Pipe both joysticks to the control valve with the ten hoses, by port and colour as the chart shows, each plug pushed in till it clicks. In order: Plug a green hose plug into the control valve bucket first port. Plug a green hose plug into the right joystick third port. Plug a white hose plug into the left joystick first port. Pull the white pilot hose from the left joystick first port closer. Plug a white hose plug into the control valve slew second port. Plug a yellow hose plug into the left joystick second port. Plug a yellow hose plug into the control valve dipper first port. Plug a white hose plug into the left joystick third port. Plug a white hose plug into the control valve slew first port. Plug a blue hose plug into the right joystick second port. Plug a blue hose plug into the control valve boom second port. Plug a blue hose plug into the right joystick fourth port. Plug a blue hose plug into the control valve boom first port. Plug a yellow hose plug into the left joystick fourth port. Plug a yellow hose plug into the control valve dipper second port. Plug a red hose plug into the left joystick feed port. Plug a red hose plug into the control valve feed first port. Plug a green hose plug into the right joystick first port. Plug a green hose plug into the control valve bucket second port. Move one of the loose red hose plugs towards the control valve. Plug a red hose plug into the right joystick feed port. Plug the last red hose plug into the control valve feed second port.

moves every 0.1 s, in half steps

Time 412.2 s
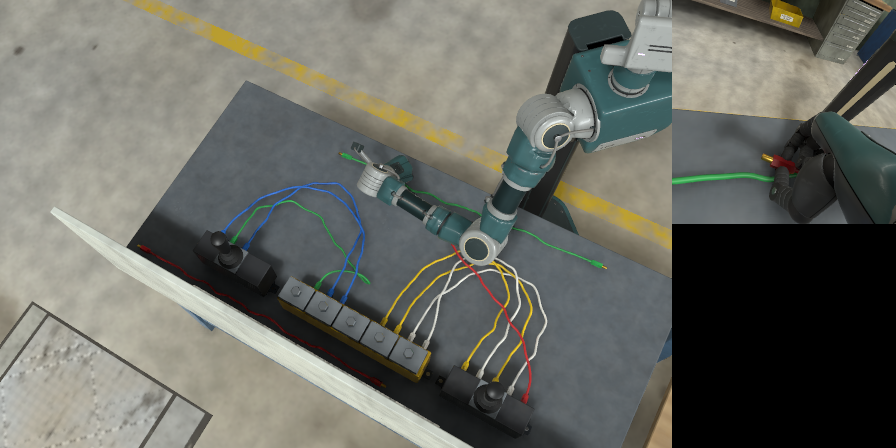C568 R502943466483597520583503556001t518534606i519556608m507544568r490540561l479540555e557892394

Rm500500497r500500497l500500498
hold
Rt503524484i506476481m500500497r500501497l500500498
hold
hold
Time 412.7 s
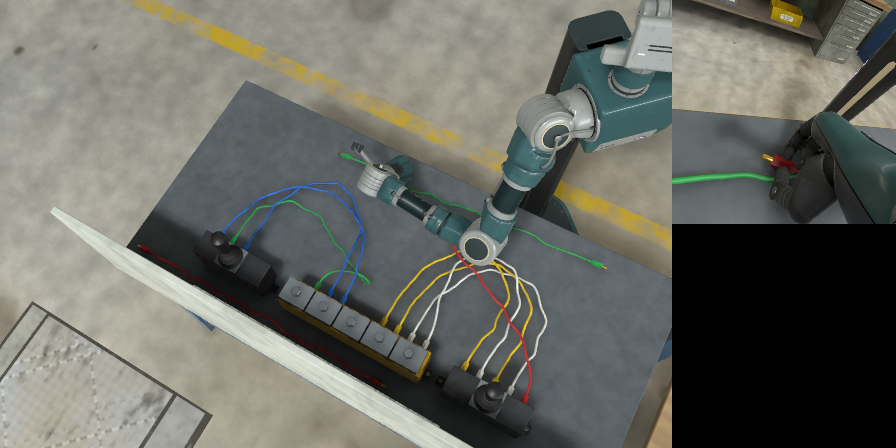C568 R502943466483597520583503556000t518534606i519556608m507544565r490541557l478541553e557892394

Rm500501498r500501499l500501498
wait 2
Rr499502499
R504504502
R504498502
R504486500500498500500
R505468498499488502500
R503452493499478502500
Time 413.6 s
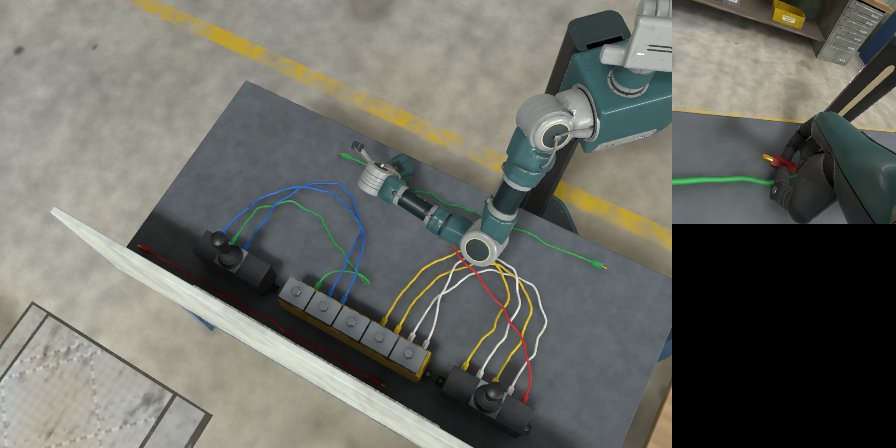C568 R502941466483597519582503558001t518534606i518556609m507545563r490543556l478542551e558892393

R501442481499470502500
R500440470497464503500
R501446457497462503500
R499456445497462503500
R499468436497462503500
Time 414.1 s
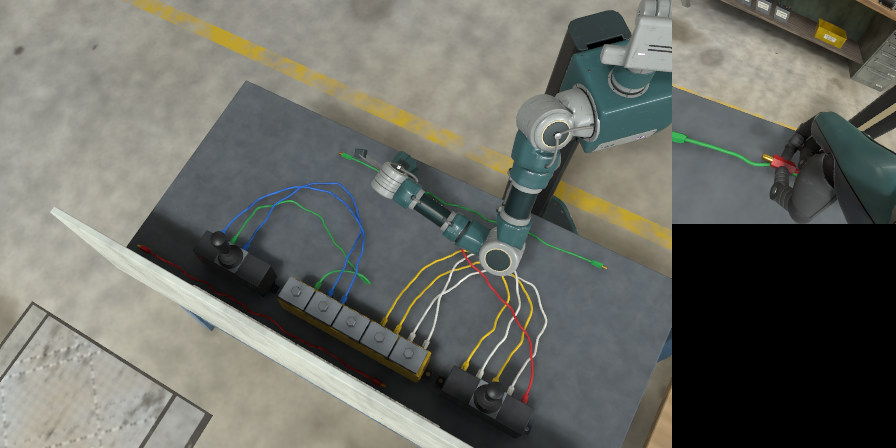C568 R502926456475596510558507581001t518534606i518556609m507545563r490543556l478542551e569891386

R498476432497462503500
R499482430495462502500e552496485
R496486431495462502500
R496490431495462502500
R497492429495462502500
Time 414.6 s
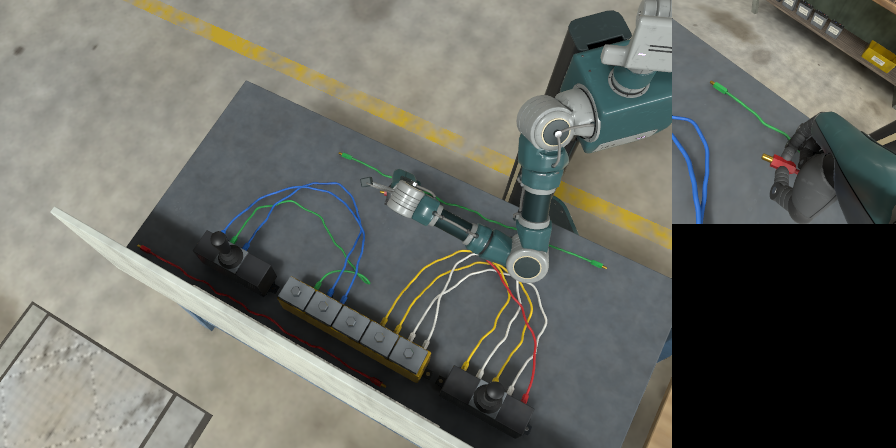C568 R501921437473596497526511596001t518534606i518556609m507545563r490543556l478542551e583890382

R495494429496462500500
R497494429496462500500
R495498429496462500500
R495500429496462500500e532500502
R495500429496462500500
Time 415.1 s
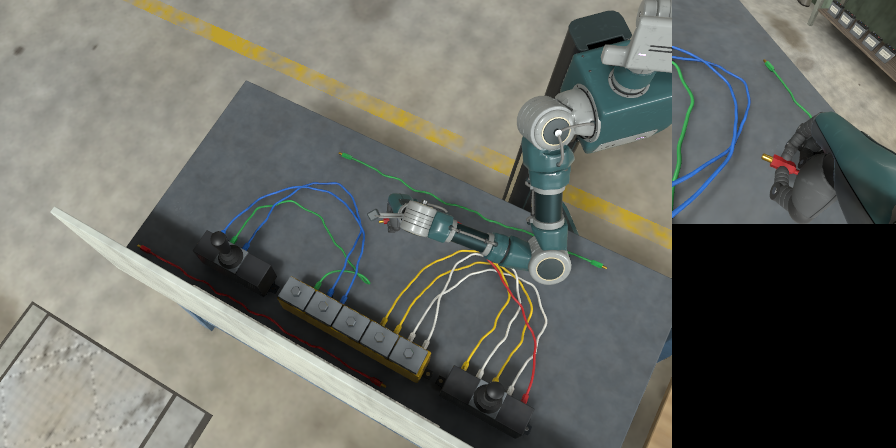C568 R500920417476596484491514599001t518534606i518556609m507545563r490543556l478542551e593888381

R496498431494462500500e523486486
R496498431494462500500e518464462
R495500429494462500500e514454452
R495500429496462498500e509450452
R495498429496462498500e506450455
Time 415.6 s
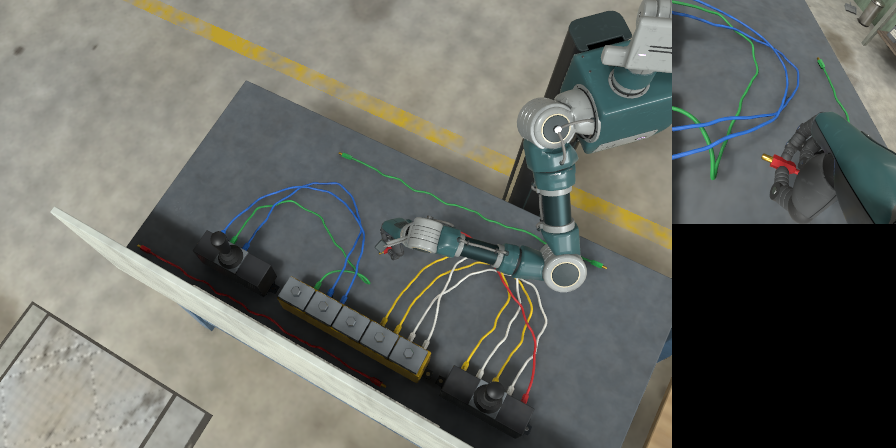C568 R499920399484595473461519590001t518534606i518556609m507545563r490543556l478542551e598880372

R495500430496464498500e503462467
R494506432494464498500e501486487
R489516433494462498500e494504504
R486528440496462498500
R484536450496462498500
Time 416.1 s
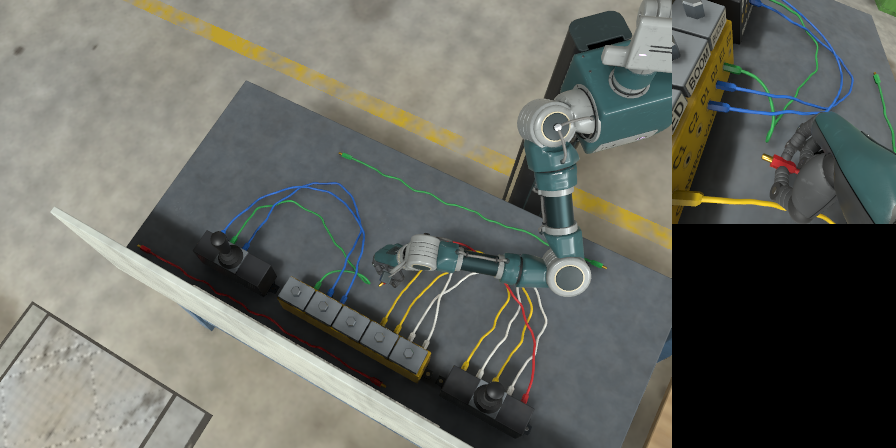C568 R497924378498594466431523569001t518534606i518556609m507545563r490543556l478542551e598876369

R486536461497464497500
R489530476497468497500
R492520488496476498500
R497510497
hold
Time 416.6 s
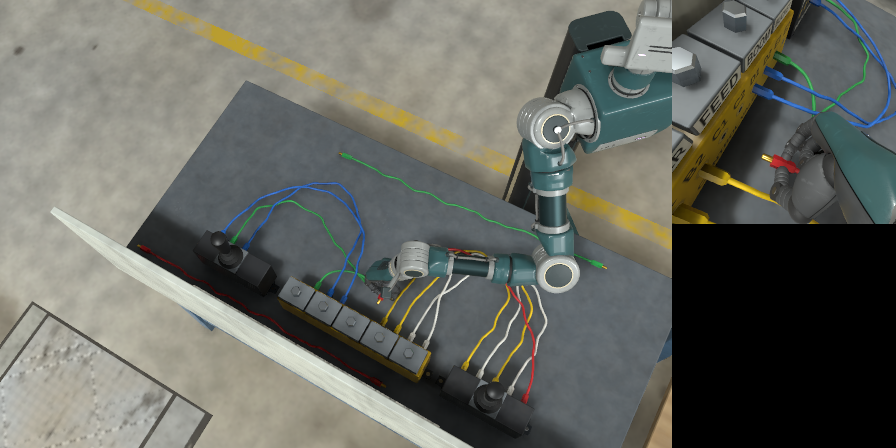C568 R495931371509593465417526549001t518534606i518556609m507545563r490543556l478542551e594881373

hold
hold
R502498501500498500500
R499498497500500500500
R488498482502502496500
R479500467503504497500
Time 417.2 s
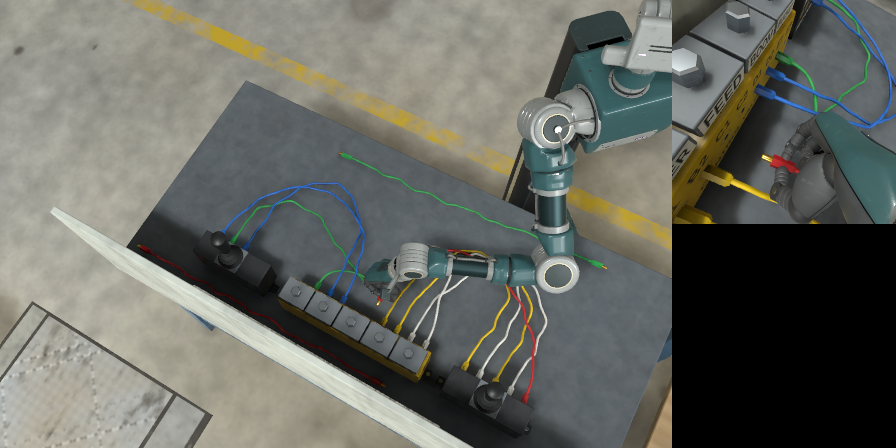C568 R494931369509593465417527550001t518534606i518556609m507545563r490543556l478542551e593881372

R476500464503504499500
R478500469
R484498476
R488498482
R491498485
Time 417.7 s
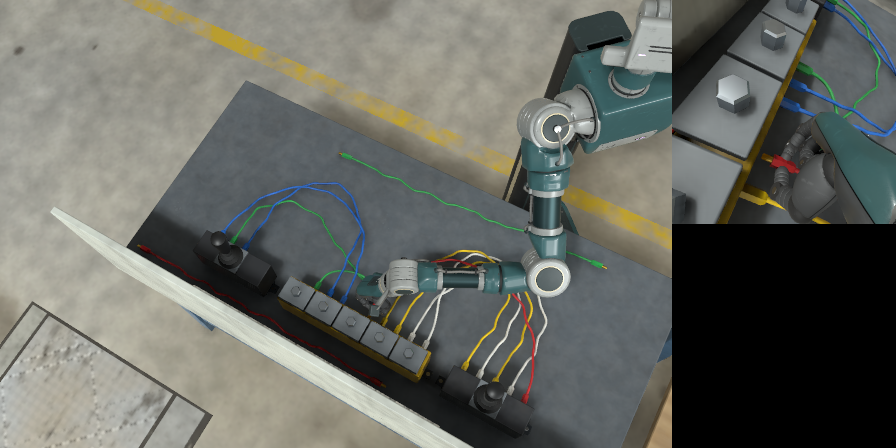C568 R488931361509594467418526552001t518534606i518556609m507545563r490543556l478542551e588878370

R494498489
R495498491
R497496492
R498496495
hold
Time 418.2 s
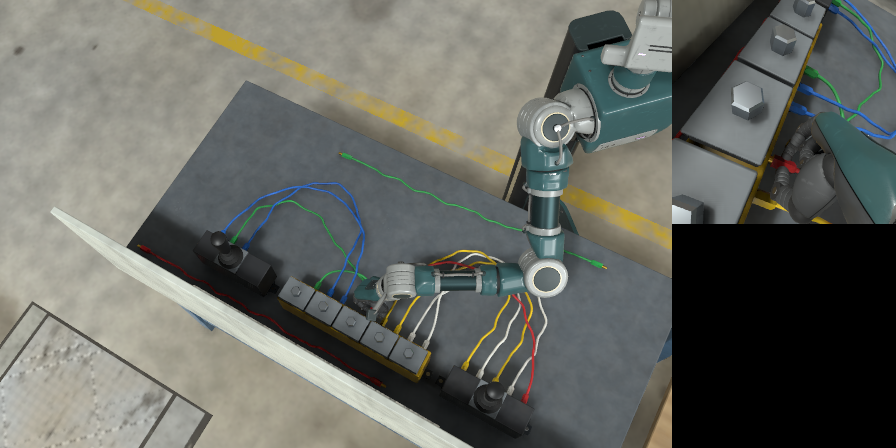C568 R487932359509594467419526552001t518535606i518556609m507545563r490543556l478542551e586878369

hold
R497496492501504498500
R497496488503510497500
R495496485506512496500
R495496485505512498500
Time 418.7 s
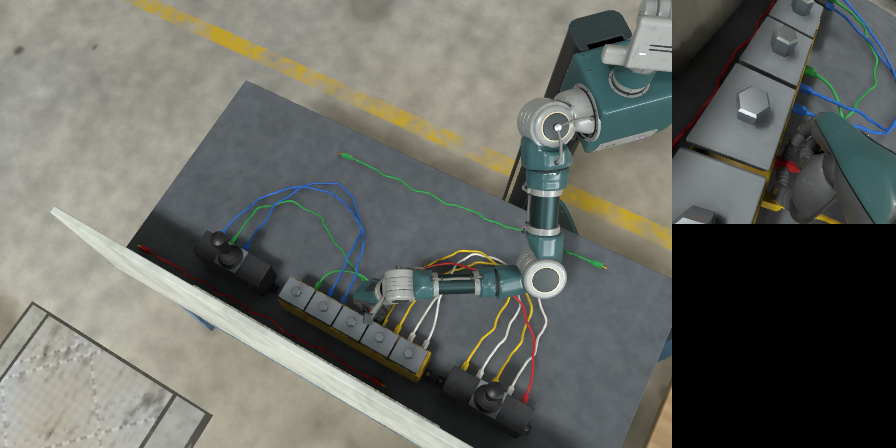C568 R487931358509594468422526556001t517535606i518556609m507545563r490543556l478542551e585876368

R494496484503512497500
R493496482504510495500
R493496482506506496500
R494494484508504497500
R494494484
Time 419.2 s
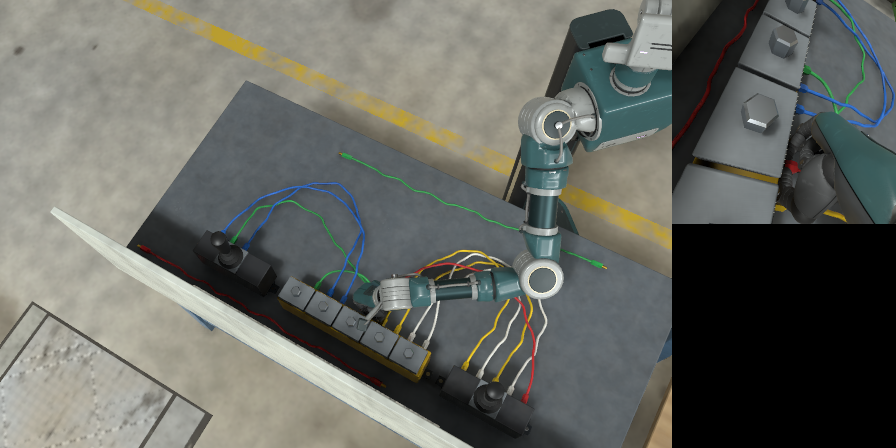C568 R487931357510596474428525565000t514535606i518556609m507545563r490543556l478542551e582874366

hold
hold
R497498486497502501500
R498500484497506503500
R501502483494510504500
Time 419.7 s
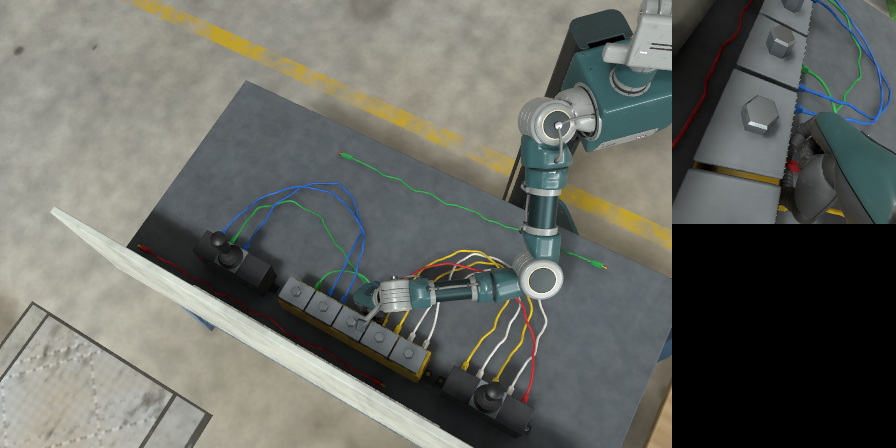C568 R486931357508596473431525567000t513536606i518557609m507545563r490543556l478542551e582874366

R501502483494508504500
R501502483497504501500
hold
R498502484500500500500
hold
hold
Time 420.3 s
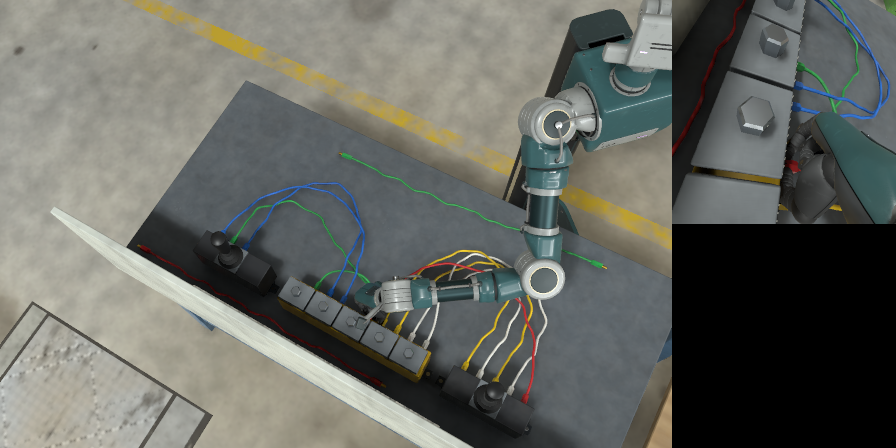C568 R487931357506595471433526570000t513536606i518557609m507545563r490543556l478542551e583874366

R501500483503500497500
R501496481507500494500
R499494482508494492500
R495492485504488495500
R492494488497484501500
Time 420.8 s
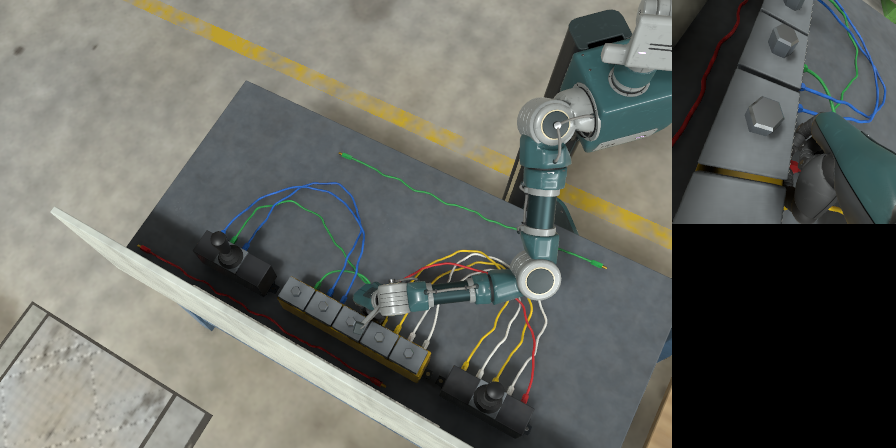C568 R487931357511596476432525569000t513536606i518557609m507545563r490543556l478542551e581873366

R491498490491486507500
R494504489487494510500
R497506488487504510500
R497506486491506507500
hold
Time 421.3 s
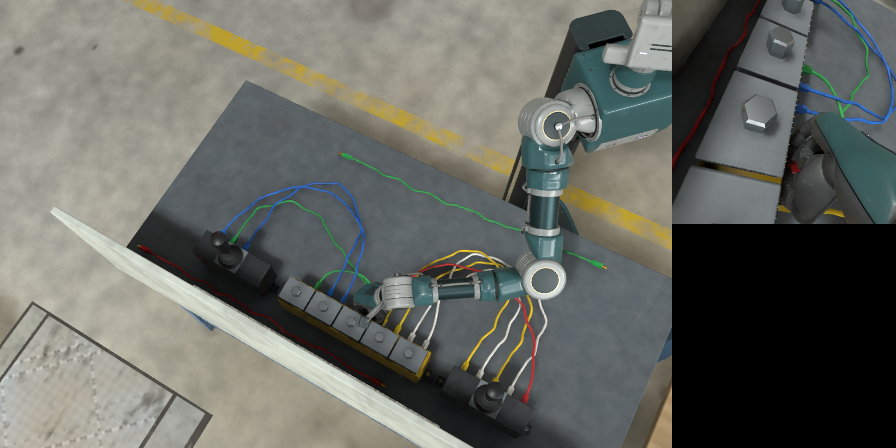C568 R486932356505594468428526565000t514536606i518557609m507545563r490543556l478542551e584875367

hold
R502502496498490499500t505518489i504479486
R502500501497482501500t502507497i502492496
R504498506497478501500t500499500i500500501
R505496509497478501500t499499500i499501500
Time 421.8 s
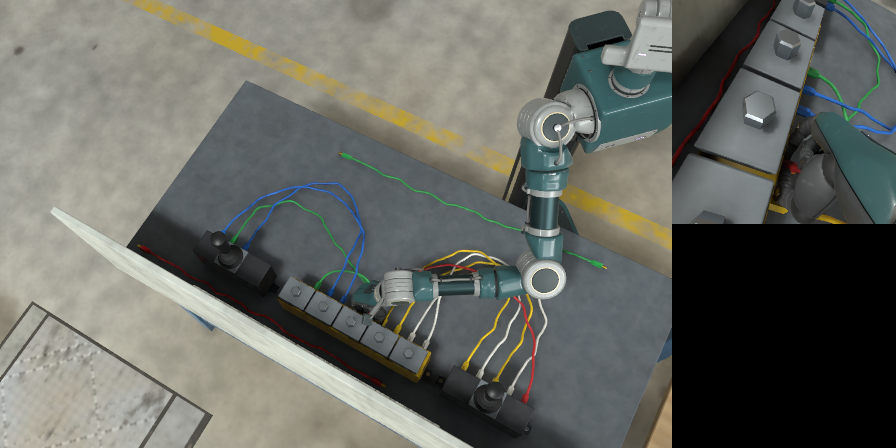C568 R486932357508594466422527557001t514535606i519557610m507545563r490543556l478542551e585876368

R505498509498486499500t499498499i499501499
R507498509500494500500t499498499i499502499
R507498509t500494501i499506499m500500502r500499501l500499501
R508496508t502491500i499510498m500499506r500499502
R507488509t503495500i500507498r500498506l500499504
